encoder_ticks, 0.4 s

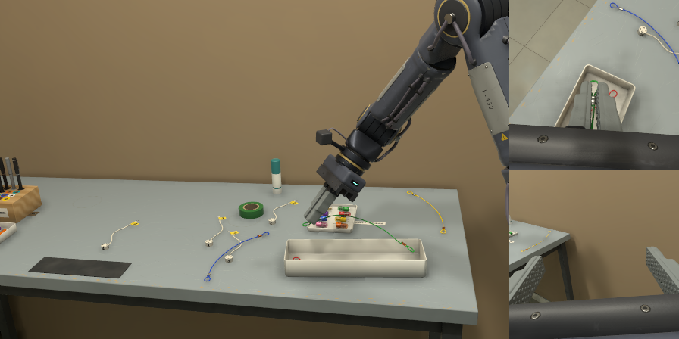R joints 14 18 2 144 106 63 5, 378 -63 216, 54 84 -7, 84 -54 4, 110. L joints 48 10 -22 108 118 -48 116, 77 646 121, -50 41 -77, 63 77 0, 5. Torso joints 521. Base. Camera -822 68 641, 73 58 -36, 60 -80 -7
2209,2249,2072,3686,3249,2760,2101,110,2599,2165,1802,3280,3392,1507,3372,5,521,0,0,2048

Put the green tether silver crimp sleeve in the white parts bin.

2209,2249,2072,3686,3249,2760,2101,110,2631,2285,1774,3272,3339,1616,3469,0,521,0,0,2048
